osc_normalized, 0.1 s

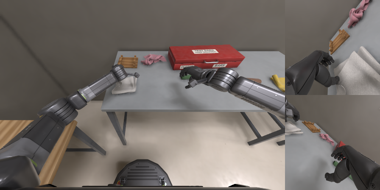R 532 -240 982, 32 9 -94, 91 23 34, 60, tips 15 9 124, 21 84 125, 4 84 125, -13 85 122, -28 87 110. L 675 164 893, 27 28 -92, -95 -4 -29, 50, tips 15 -14 124, 21 -79 125, 4 -79 125, -13 -80 122, -28 -81 110. Base. Head 0 49. Camera 85 -1 1396, 64 0 -77, 0 -100 0

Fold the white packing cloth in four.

[0.000, 0.000, 0.000, 0.000, 0.000, 0.000, -0.25, 0.000, 0.000, 0.000, 0.000, 0.000, 0.000, 0.000, 0.000, 0.000, 0.000, 0.000, 0.000, 0.000, 0.000, 0.000, 0.006, 0.006, 0.016, -0.012, 0.002, -0.013, -0.03, 0.000, 0.000, 0.000, 0.000, 0.000, 0.000, 0.000, 0.000, 0.000, 0.000, 0.000, 0.000, 0.000, 0.000, 0.000, 0.000, 0.000, 0.000, 0.000, 0.000]
